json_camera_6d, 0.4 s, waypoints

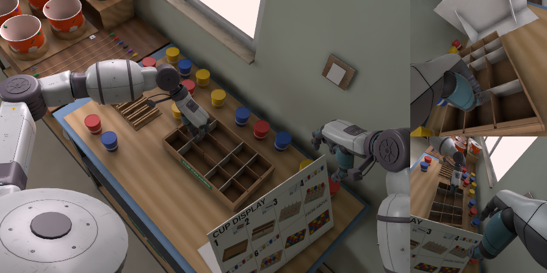R 305 58 900, -3 54 84, -37 -79 50, 48, tips 22 11 153, 22 104 155, 8 55 93. L -29 -6 1325, 6 59 81, -84 -41 36, 0, tips 21 -47 153, 25 -69 155, 9 -56 79. Camera 1169, 2 -54 -84
{"right": {"position": [0.305, 0.058, 0.900], "rotation": [-0.929, 0.297, -0.220, -0.369, -0.787, 0.495], "gripper": 0.048, "thumb": [0.022, 0.011, 0.153], "index": [0.022, 0.104, 0.155], "middle": [0.008, 0.055, 0.093]}, "left": {"position": [-0.029, -0.006, 1.325], "rotation": [-0.542, 0.699, -0.466, -0.838, -0.409, 0.362], "gripper": 0.000, "thumb": [0.021, -0.047, 0.153], "index": [0.025, -0.069, 0.155], "middle": [0.009, -0.056, 0.079]}}

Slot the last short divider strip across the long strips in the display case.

{"right": {"position": [0.304, 0.058, 0.900], "rotation": [-0.929, 0.297, -0.219, -0.369, -0.787, 0.495], "gripper": 0.048, "thumb": [0.022, 0.011, 0.153], "index": [0.022, 0.105, 0.155], "middle": [0.008, 0.055, 0.092]}, "left": {"position": [-0.045, -0.045, 1.289], "rotation": [-0.542, 0.699, -0.466, -0.838, -0.409, 0.362], "gripper": 0.002, "thumb": [0.021, -0.043, 0.152], "index": [0.023, -0.074, 0.155], "middle": [0.009, -0.056, 0.082]}}
